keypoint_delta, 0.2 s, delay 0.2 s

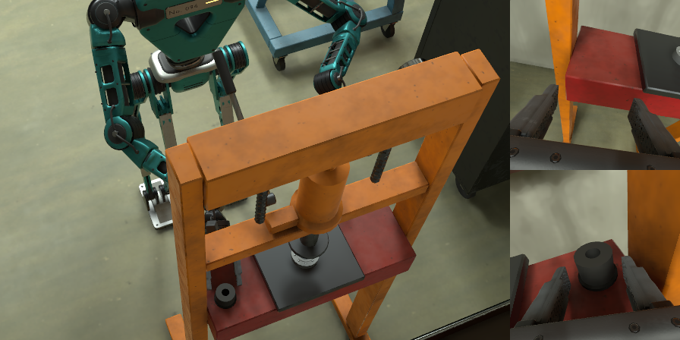R 1 1774 710, 16 31 -94, -99 0 -17, 64. L 333 1732 1056, 33 50 -80, -92 0 -38, 86. Camera 1803, 4 86 50, 100 -4 0

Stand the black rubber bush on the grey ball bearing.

R501501481502500502503500500 L500500500
